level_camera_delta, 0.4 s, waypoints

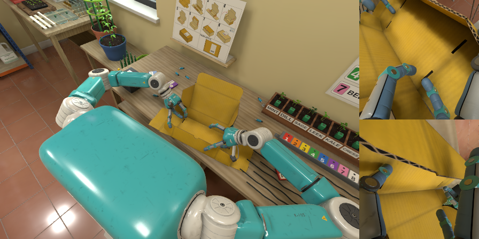R 187 676 430, -51 71 48, -53 -70 48, 100, tips 0 -61 124, 91 0 113, 0 53 123, -93 0 110. L 35 686 553, 58 70 -41, -56 -1 -83, 126, tips 0 95 107, 15 0 123, 0 -98 106, -15 0 123. Base. Camera 733, 2 79 61, 100 -3 0

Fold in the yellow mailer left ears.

R500506500500500502504t500496499i503500497m500500500r501500501 L492500498500497500500t500505498i501500500m500501500r499500500
